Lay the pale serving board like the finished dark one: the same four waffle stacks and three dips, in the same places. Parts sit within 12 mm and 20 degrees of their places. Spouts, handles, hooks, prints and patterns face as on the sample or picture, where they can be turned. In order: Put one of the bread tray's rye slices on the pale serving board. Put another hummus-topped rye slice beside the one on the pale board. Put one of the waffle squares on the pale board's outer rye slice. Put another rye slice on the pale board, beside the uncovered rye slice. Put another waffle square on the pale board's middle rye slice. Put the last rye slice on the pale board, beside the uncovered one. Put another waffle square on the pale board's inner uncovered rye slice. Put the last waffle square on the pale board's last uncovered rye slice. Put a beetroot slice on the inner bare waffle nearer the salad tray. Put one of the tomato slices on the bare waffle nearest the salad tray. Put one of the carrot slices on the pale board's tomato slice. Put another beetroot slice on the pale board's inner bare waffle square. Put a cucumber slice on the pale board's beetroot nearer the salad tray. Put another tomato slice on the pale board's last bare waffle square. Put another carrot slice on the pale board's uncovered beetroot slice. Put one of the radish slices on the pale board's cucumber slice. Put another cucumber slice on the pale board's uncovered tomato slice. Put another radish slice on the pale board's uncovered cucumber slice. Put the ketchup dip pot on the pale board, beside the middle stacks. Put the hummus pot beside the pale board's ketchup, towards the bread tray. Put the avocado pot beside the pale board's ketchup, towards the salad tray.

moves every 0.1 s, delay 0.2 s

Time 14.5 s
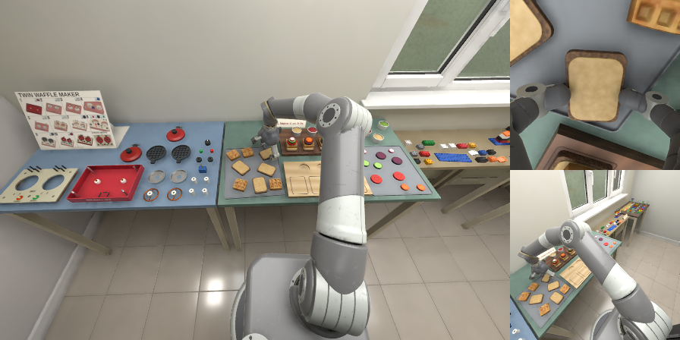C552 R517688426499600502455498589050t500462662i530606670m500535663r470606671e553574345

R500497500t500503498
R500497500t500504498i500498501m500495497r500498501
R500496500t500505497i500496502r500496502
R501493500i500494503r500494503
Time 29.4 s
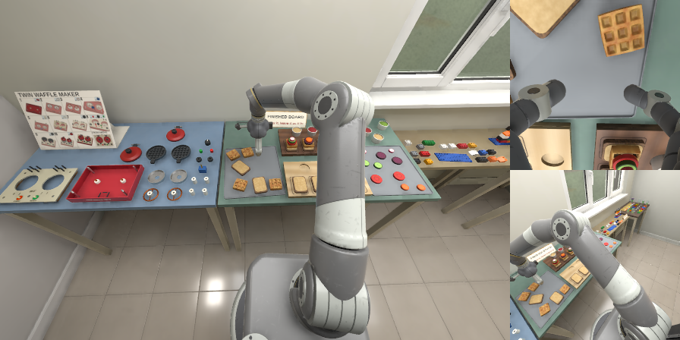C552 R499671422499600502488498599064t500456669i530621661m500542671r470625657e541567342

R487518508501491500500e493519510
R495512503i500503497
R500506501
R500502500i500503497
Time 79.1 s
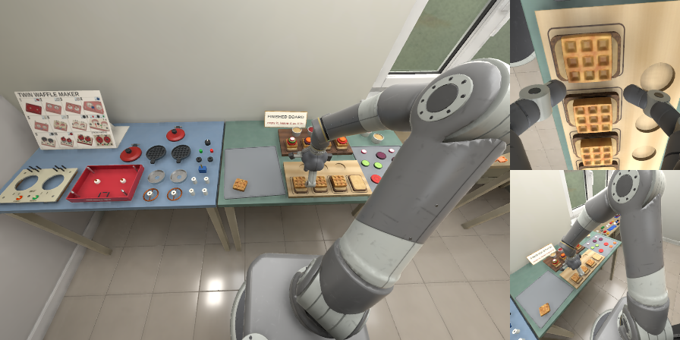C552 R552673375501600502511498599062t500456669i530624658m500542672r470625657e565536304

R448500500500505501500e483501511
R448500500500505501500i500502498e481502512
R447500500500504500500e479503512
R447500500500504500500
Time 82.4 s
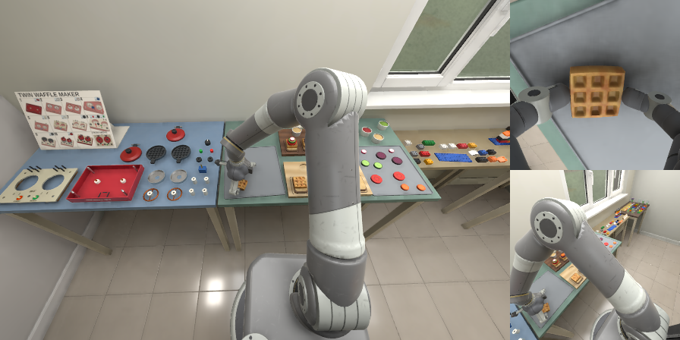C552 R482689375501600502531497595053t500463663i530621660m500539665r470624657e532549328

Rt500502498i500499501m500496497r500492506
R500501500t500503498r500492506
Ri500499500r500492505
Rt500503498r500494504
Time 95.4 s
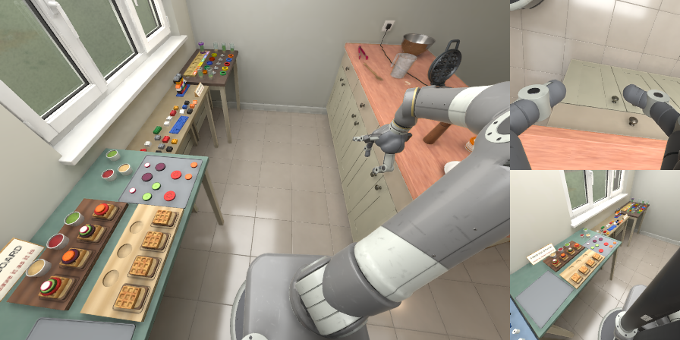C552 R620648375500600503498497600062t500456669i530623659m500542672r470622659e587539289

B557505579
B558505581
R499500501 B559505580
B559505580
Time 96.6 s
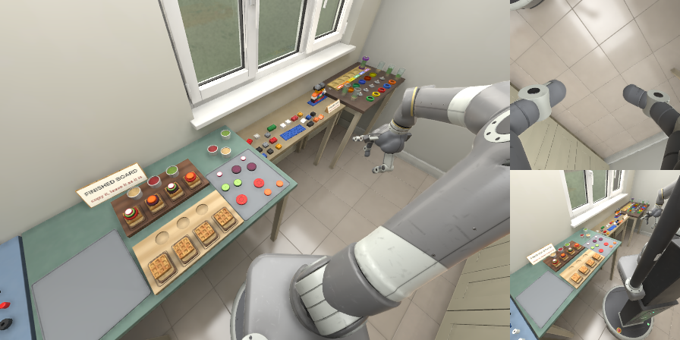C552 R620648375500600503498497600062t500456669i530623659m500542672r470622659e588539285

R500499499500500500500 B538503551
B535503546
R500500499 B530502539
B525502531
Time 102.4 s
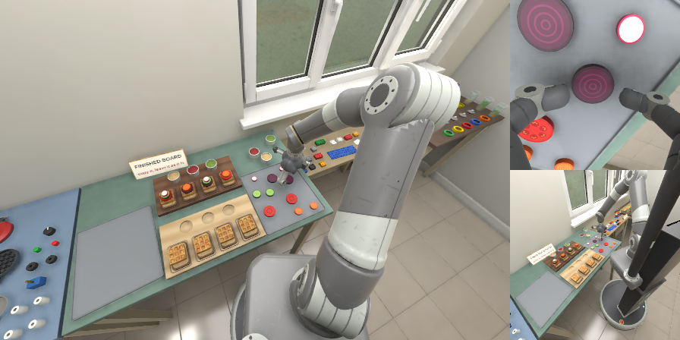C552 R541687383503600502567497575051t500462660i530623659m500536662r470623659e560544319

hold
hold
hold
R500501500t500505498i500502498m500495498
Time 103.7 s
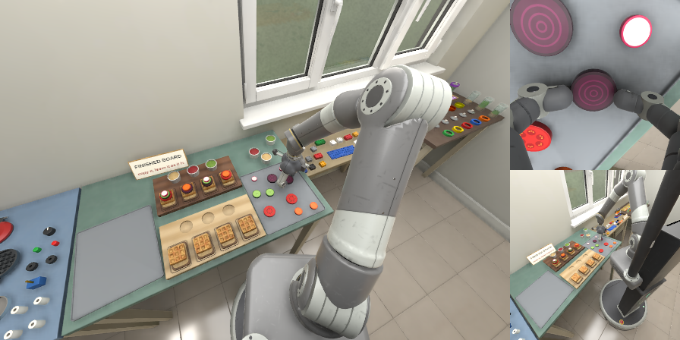C552 R541690383503600502566496575041t500465659i530618663m500529659r470618663e560546321

Ri500501499
Rr500498501
Rt500503499r500494504
R500499500i500496502r500492505
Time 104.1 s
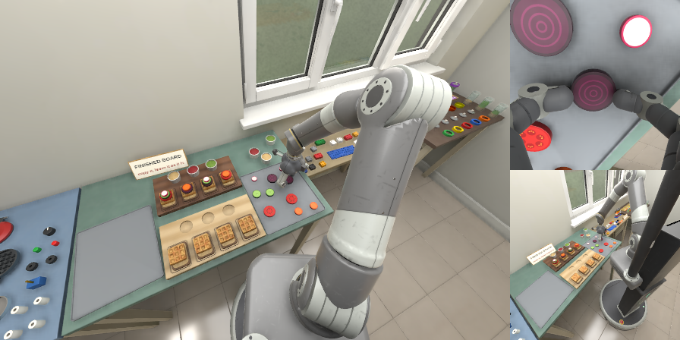C552 R541690383503600502566496575040t500466658i530615665m500528660r470616664e560546321

R500498500t500504499i500494504m500495499r500492505
R500497500i500492505r500492505
R500496500i500492505
R500493500
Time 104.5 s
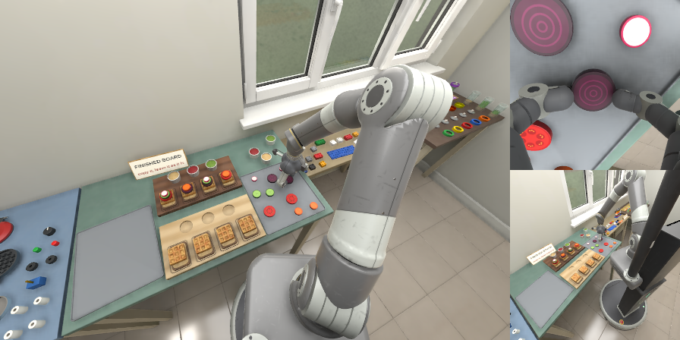C552 R541689383503600502566496575039t500466658i530611667m500528660r470608669e560545321

R499487499i500495503m500495498r500498501
R494478494500499500500
R487472487
R476473476500498500500
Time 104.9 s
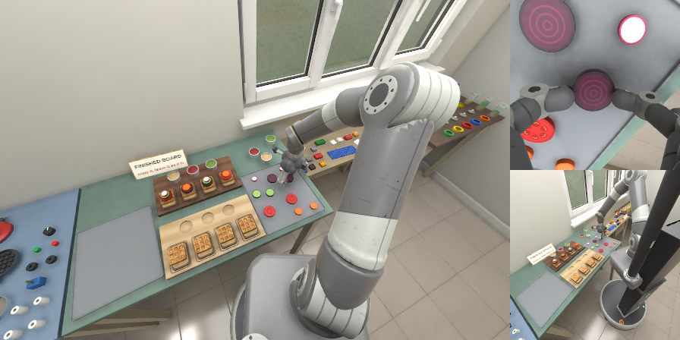C552 R540685383503600503566496575038t500467658i530604672m500527660r470603672e559544318

R468479468500497500500
R463486463500497500500
R461491462499497500500e484486479
R462495462499496500500e485489482
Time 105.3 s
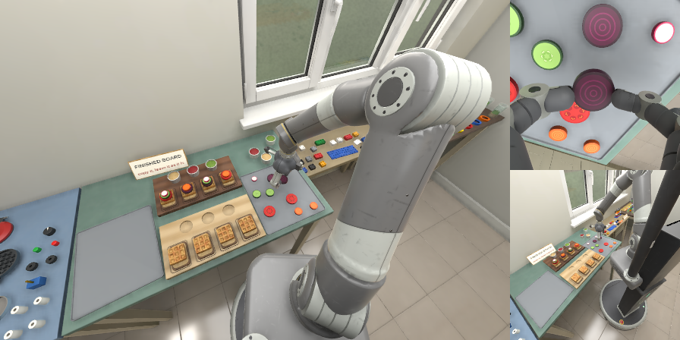C552 R529674372503600504564496577037t500467658i530603672m500527660r470603672e554535307

R462498462499496500500e484491484
R461499461499497501500e483492485
R461500461499497501500e484493486
R462500461500496500500e484494488
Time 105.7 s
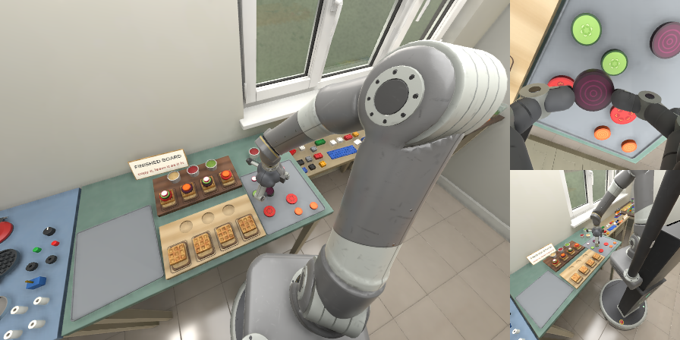C552 R511672355503600503559495580037t500467658i530603672m500527660r470603672e546529299

R462500461500496500500
R461500461499497501500
R461500462499497501500
R462501462499496501500
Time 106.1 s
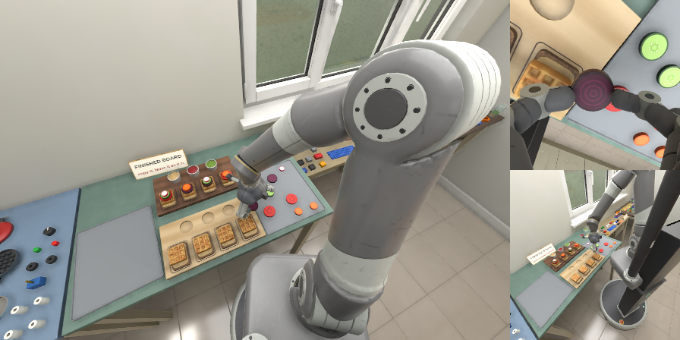C552 R492672336503600504555495584036t500467658i530603672m500527660r470603672e536526292

R462501462500496501500
R466501466500497500500
R472502472499498500500
R481504481
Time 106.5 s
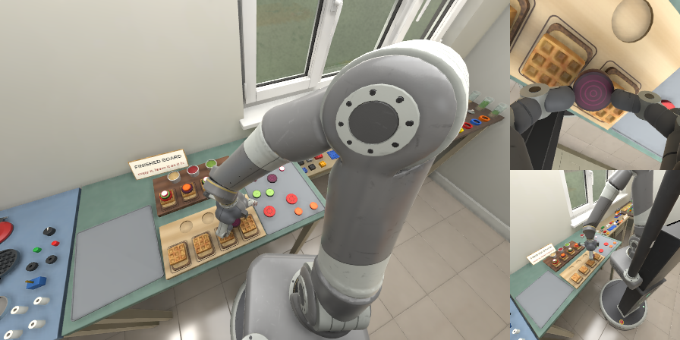C552 R476673319503600504550495586036t500467658i530603672m500527660r470603672e529526290

R490506490499499501500
R496504496
hold
hold
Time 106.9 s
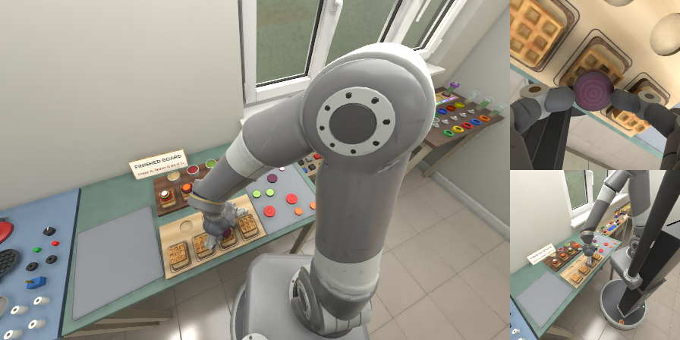C552 R470675314502600503549496587036t500467658i530603672m500527660r470603672e525527292

hold
R500504500501500500500
R500508500i500501499r500501499
R500509500501500499500i500502499r500502499
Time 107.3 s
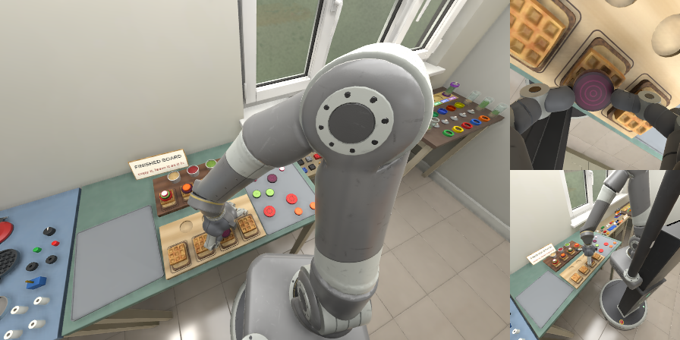C552 R470675314502600504549496587036t500467658i530603672m500527660r470603672e525527292

R500507501i500503498r500504498
R500503500t500502500i500504498r500504498
Ri500503498r500503498
Ri500503498r500502498
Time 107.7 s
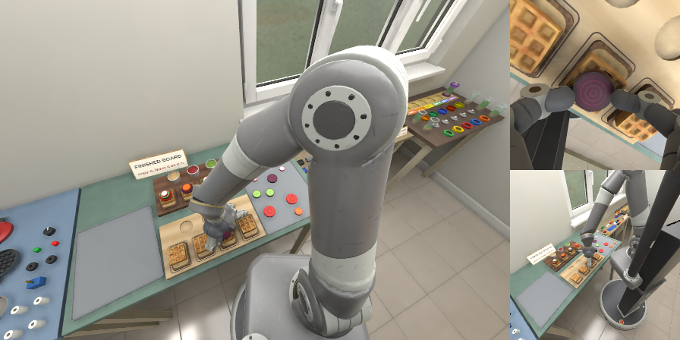C552 R470678314503600505549495587036t500467658i530606671m500527660r470606671e523528294

Rr500502499
Rm500497499
Rt500501500i500499500m500499500r500500501
R500499500t500499500i500499501m500501500r500498501
Rt500497500m500502500
Rt500496500m500504500
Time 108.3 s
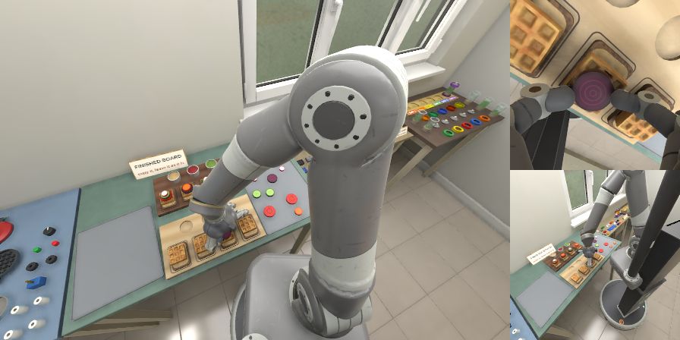C552 R470678314503600505549494587036t500467658i530608669m500526660r470609669e523528294

Rt500495501i500505497m500508500r500506496
Rt500497500i500511492r500512492
R500499500t500498501i500513490m500506502r500513491
R500494500t500499501i500511491r500511491
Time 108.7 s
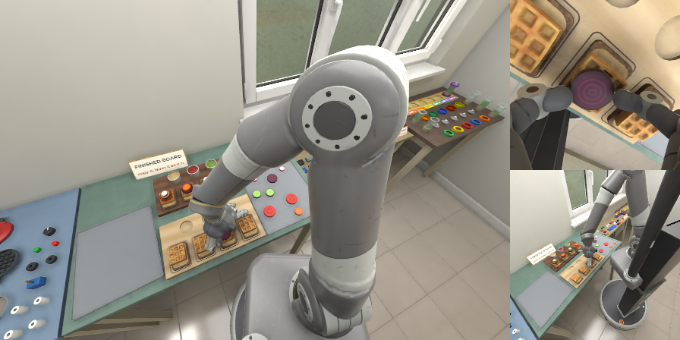C552 R470678314503600505549494587045t500463659i530610668m500532660r470609668e523528294

R503490501i500507494r500507494
R513488507500498500500i500505496r500505496
R525490515500497500500t500500501
R535494522499496500500
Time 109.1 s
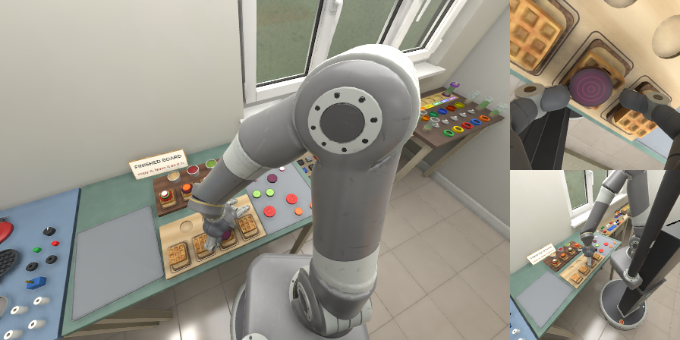C552 R471675314503600505548494587051t500462659i530622659m500536662r470622659e526526290

R542498526499495500500e521496493
R545500528500494500500e520498495
R545500528500494500500
R545499527500495500500
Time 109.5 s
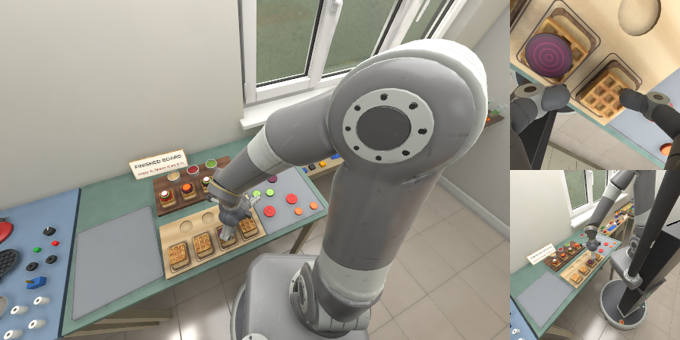C552 R487673324502600504542495591051t500462660i530625657m500536662r470624657e535524286

R545500527500495500500
R546500527500494499500
R545500527500494499500
R544501527501495499500
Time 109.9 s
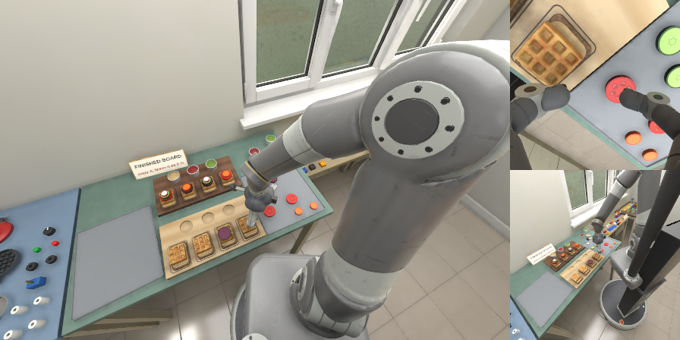C552 R507673336501600504534496594051t500462660i530625657m500536662r470624657e542524286

R544503527501495499500
R544506527500494499500e525508516
R542511526500494499500
R535518521500496500500
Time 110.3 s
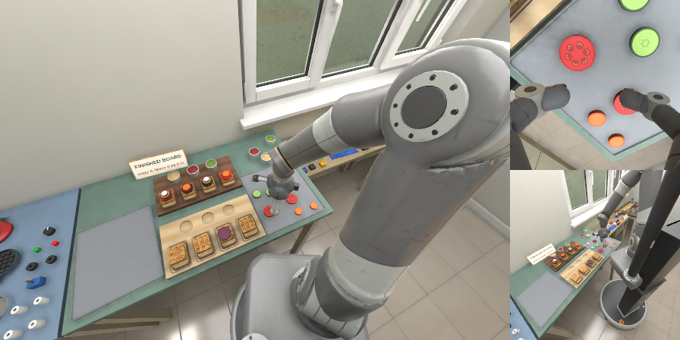C552 R527674348501600504526496596051t500462660i530625657m500536662r470624657e552527291

R524521515500497500500
R513519508
R504513503
R500506500501500499500
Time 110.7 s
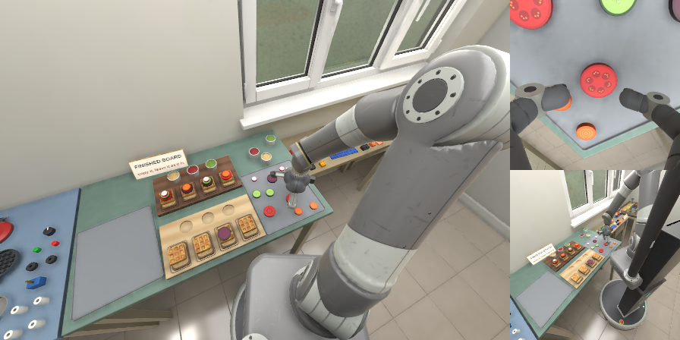C552 R540682356500600503520497598051t500462660i530625657m500536662r470624657e560533301

hold
R500500500
hold
R499501500
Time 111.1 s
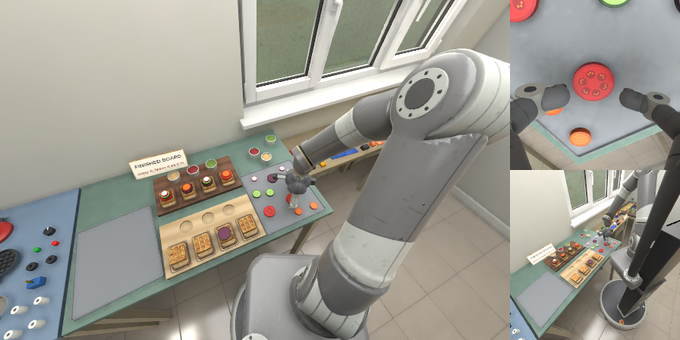C552 R541684356500600503520497598051t500462660i530625657m500536662r470624657e560533302

R500506500
R500511499
R500511500
R500509500
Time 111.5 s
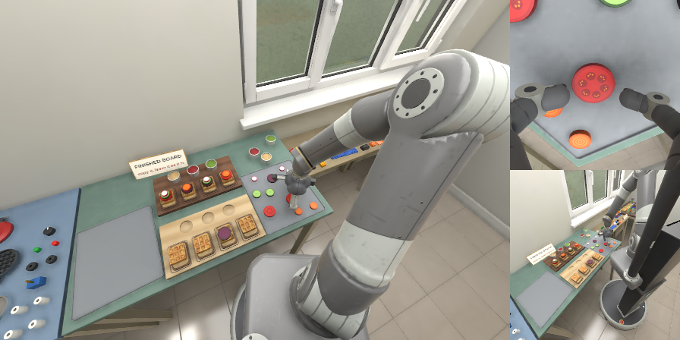C552 R541687356501600504520496598051t500462660i530625657m500536662r470624657e560534304

R500505500
hold
hold
hold
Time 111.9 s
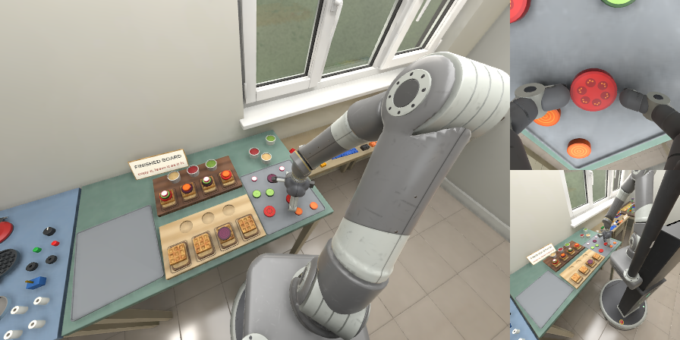C552 R541689356501600504520496598051t500462660i530625657m500536662r470624657e560536307

R500501500t500505497m500496498
R500502500m500495498
Rt500505498
Rm500496499
Rt500497501m500498499
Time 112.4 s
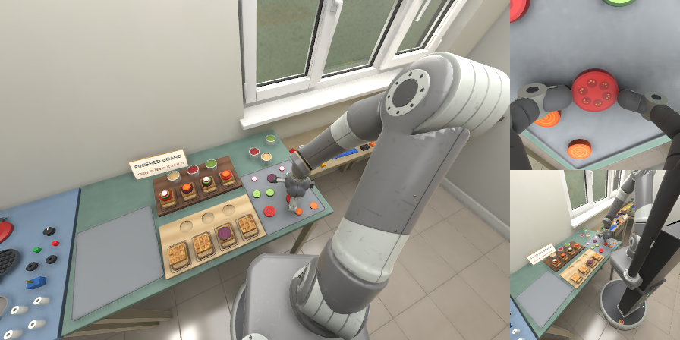C552 R541690356501600504520496598044t500465658i530625657m500533660r470624657e560536307

Rt500498501i500495504m500496499r500497503
Rt500499501i500493506m500497499r500494505
Rt500503499i500493506m500495499r500493506
Ri500492506
Ri500492506r500494504
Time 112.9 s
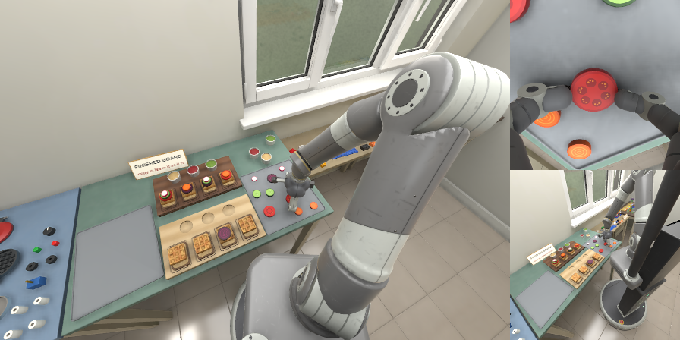C552 R541690356501600504520496598043t500464659i530621660m500530660r470622659e560536307

Ri500493505
Ri500494504r500496503
Rr500494504
R500499500
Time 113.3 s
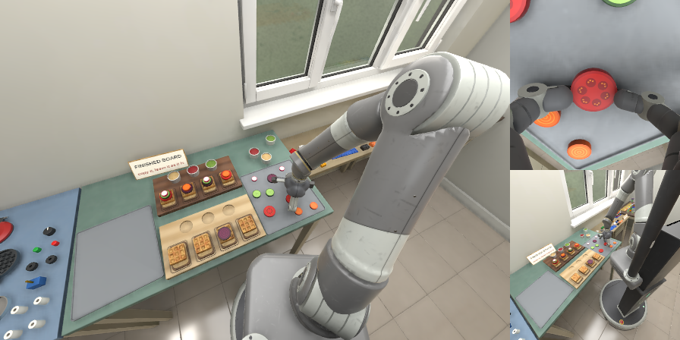C552 R541690356501600504520496598042t500465658i530612667m500530660r470614665e560536307

R500498500
R500498500
R500497500
R500493500
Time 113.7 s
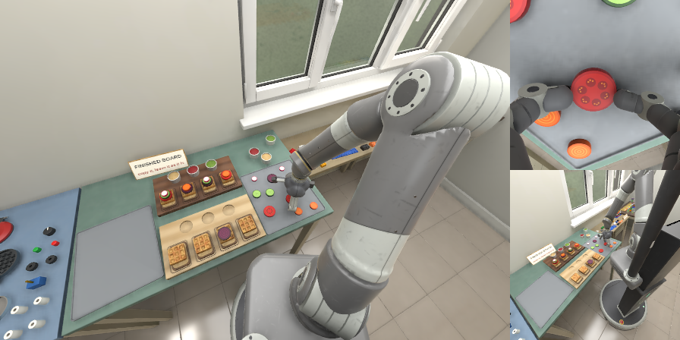C552 R541689356501600504520496598041t500465658i530609669m500529660r470609669e560535306

R499487499
R494478496500502500500
R486472492500506500500
R474472485500510500500
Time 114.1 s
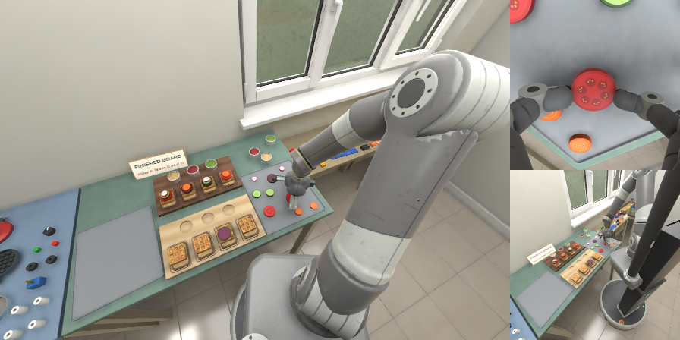C552 R541686356501600504520496598041t500465658i530609669m500529660r470608669e559534304

R462478478500514500500
R457485474500516500500
R455491472499517500500
R456496471499518501500
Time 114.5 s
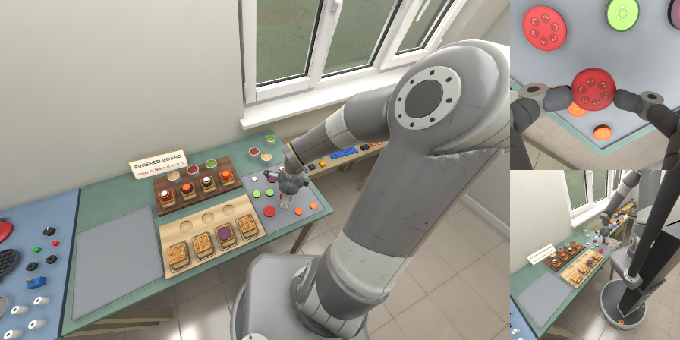C552 R530675350502600504534495594041t500465658i530609669m500529660r470608669e550527292

R456499470500518501500
R456500468500517501500t500503499i500499501m500495499
R458500469499517501500
R463502472499516501500e491500501
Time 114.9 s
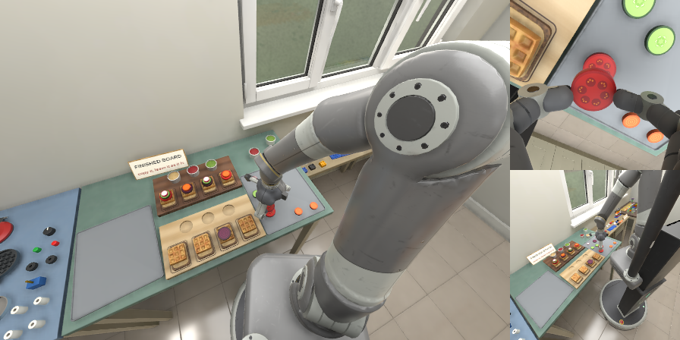C552 R508672336503600504561495579041t500465658i530609669m500529660r470608669e537523283

R469503477499513501500
R480504484499509501500
R489506491500505500500
hold
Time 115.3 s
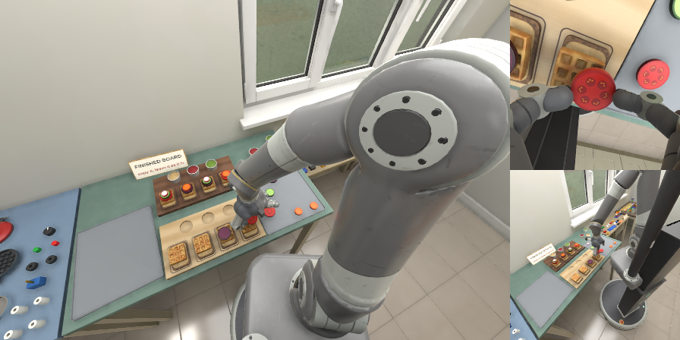C552 R493673324503600503577496564040t500465658i530608670m500528660r470608669e533524284

R499501500499500501500
R500500500
hold
R500501500
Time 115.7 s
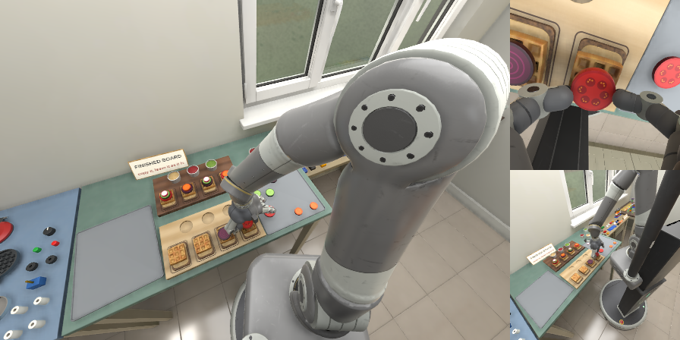C552 R491674323503600502579496562040t500465658i530608670m500528660r470608669e533524286

R500504500
R501508500
R501508501i500501499m500496498
R500506500r500501499
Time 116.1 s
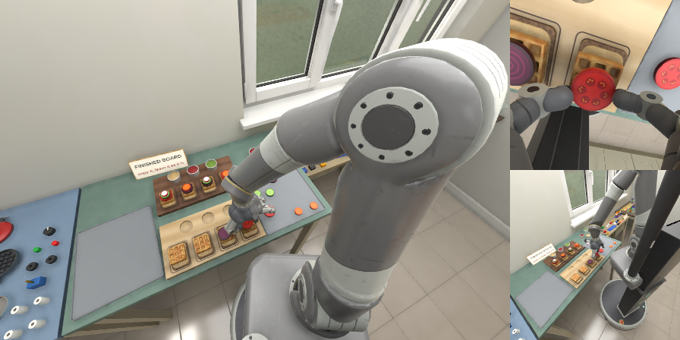C552 R491676323503600502578497562040t500465658i530608670m500528660r470608669e533525288

R500504500501500500500
Ri500501499
Ri500501499
hold
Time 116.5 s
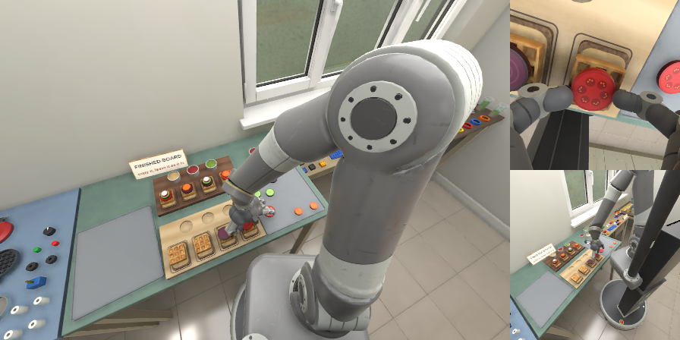C552 R491678323503600502578496562040t500465658i530609669m500528660r470609669e532526290

Rt500502499m500497499
R500499500t500501500m500499500
R500498500t500499500i500499501m500501500
R500497500t500497500m500502500
R500497500t500496500m500504500
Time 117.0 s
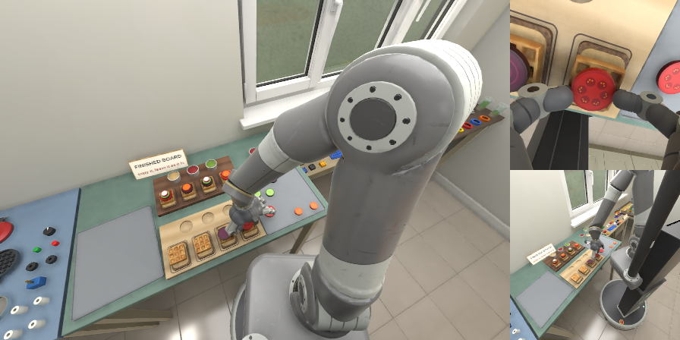C552 R491678323503600503578496562040t500465658i530609668m500528660r470609668e532526290

R500495500t500496501i500506496m500506501r500506496
R500493500t500498501i500511492r500510493
R500491500t500500501i500512491r500511492
R500490500i500510492r500509493
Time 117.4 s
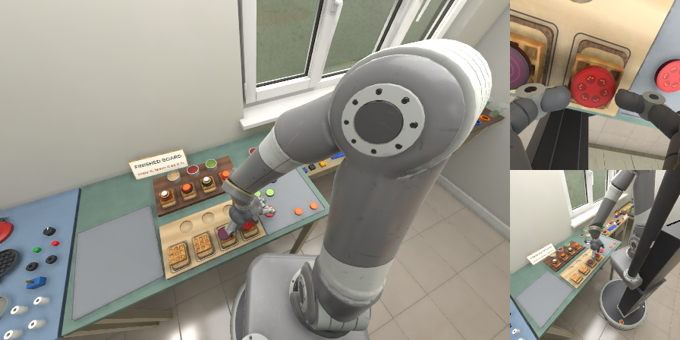C552 R491676323503600503578496562046t500462658i530609668m500532660r470610668e532525288

R500494500r500506495
R500498500i500504497r500504496
Rr500503498
Ri500501499
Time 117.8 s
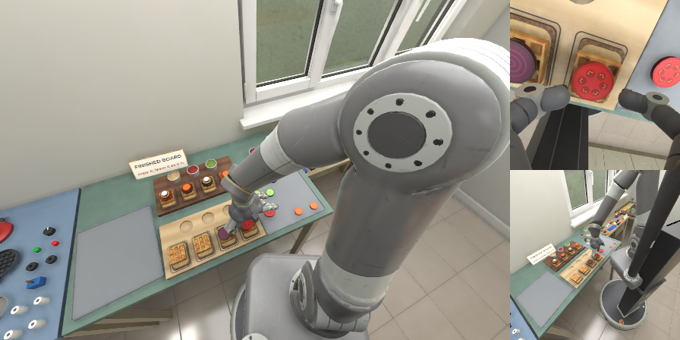C552 R491673323503600503578496562049t500462659i530622659m500535661r470622659e533524284

R501500500t500504498m500496499
R505500503500499500500t500505498
R510500508i500501499m500496499
R520500515500497500500m500497500
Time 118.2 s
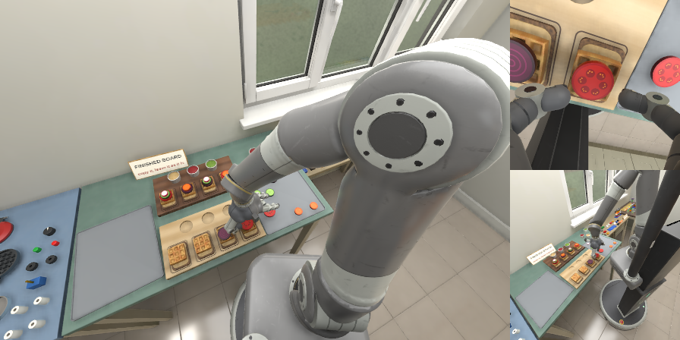C552 R491673323503600503578496562047t500464659i530624658m500533661r470624657e533524283

R530500521500496500500t500503500m500498500
R539500524500495500500
R546499526500494500500
R549499525500494500500
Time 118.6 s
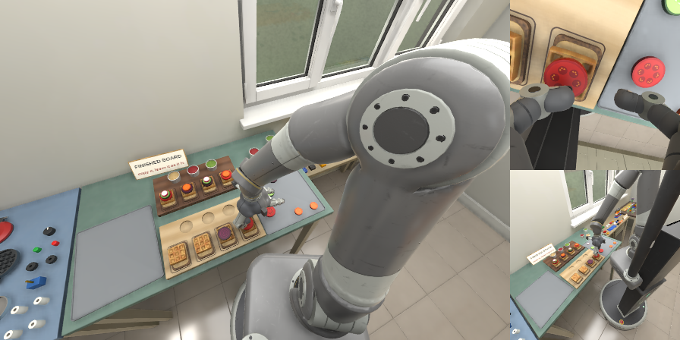C552 R500673329503600503576496565040t500467658i530625657m500530660r470624658e536524284

R550500522500494499500r500501499
R551500519501494499500e518502502
R552500517501494499500
R554501514500494499500
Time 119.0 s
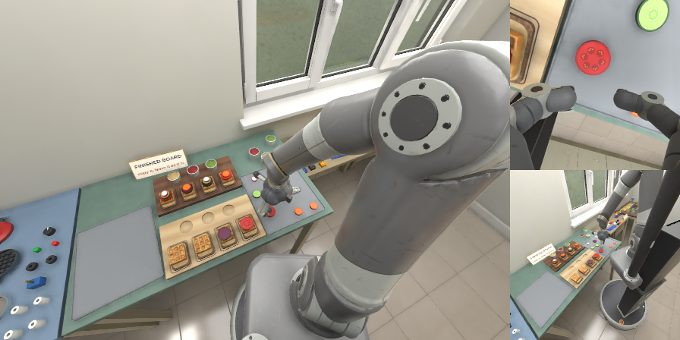C552 R520673339502600502569497572038t500469658i530625657m500530660r470624658e542524285

R554503512500494499500
R553507509500494499500r500502498
R551511506501494499500
R543518502501495499500
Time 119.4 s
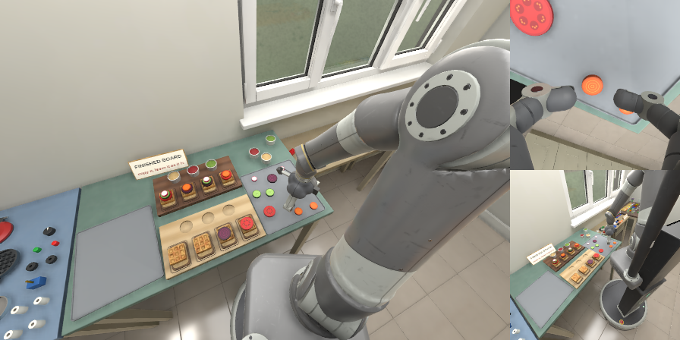C552 R544674346502600503562497578038t500469658i530625657m500530660r470623658e551525286

R532522501500497499500
R517519501
R506514500500499499500
R500507499
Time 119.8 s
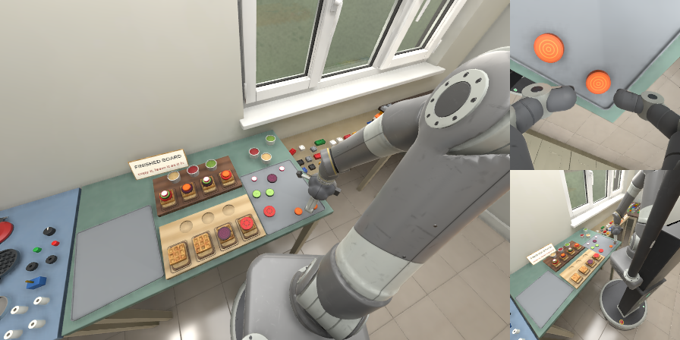C552 R564682347501600503556497582038t500469658i530625657m500530660r470623659e563530293

hold
hold
hold
hold
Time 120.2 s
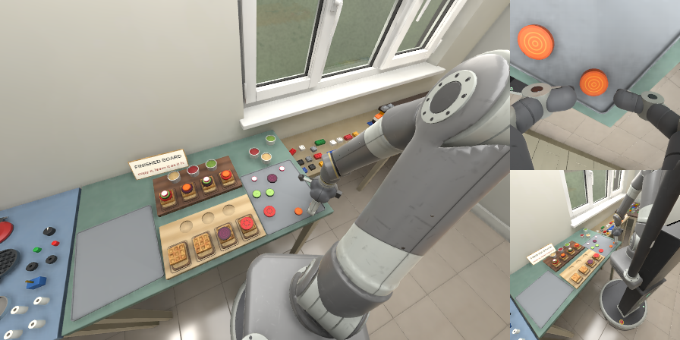C552 R565685347502600503556496583038t500469658i530625657m500530660r470623659e564531295

R500506500
R500513500
R499514500
R499510500
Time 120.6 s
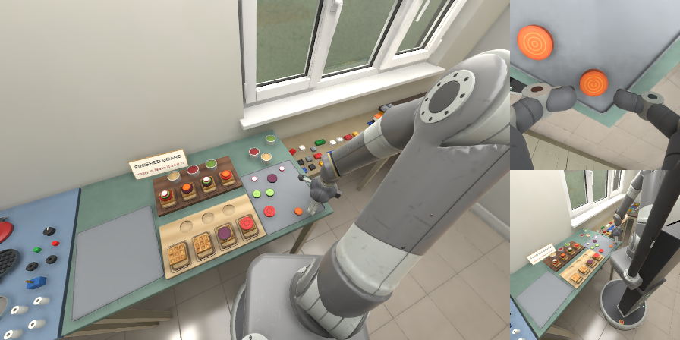C552 R565687347502600503556496583038t500469658i530625657m500530660r470623659e564532297

R500505500
R500502500
hold
hold
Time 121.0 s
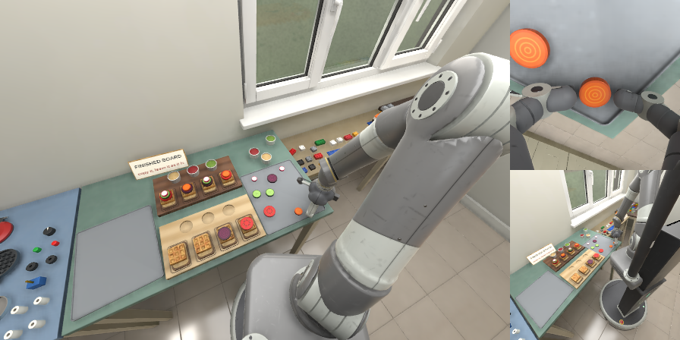C552 R564691347502600503556496583038t500469658i530625657m500530660r470623659e565534300

Rt500504500m500496500r500502498
Rt500505500m500495500
Rm500495500
Rt500504500m500495500
Rm500495500
